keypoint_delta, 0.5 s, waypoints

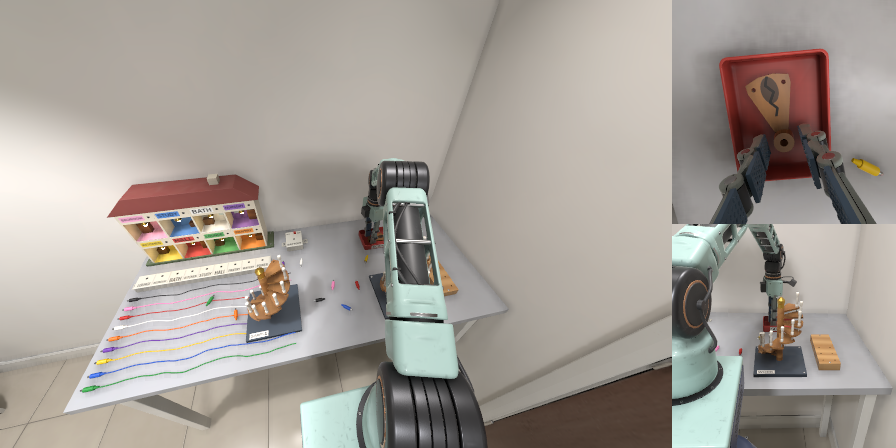R 152 693 695, 0 100 -1, 38 -1 -92, 36. Base. Camera 729, 0 67 74, 100 0 0

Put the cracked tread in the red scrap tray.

R500484499502500498498500506 B499500500
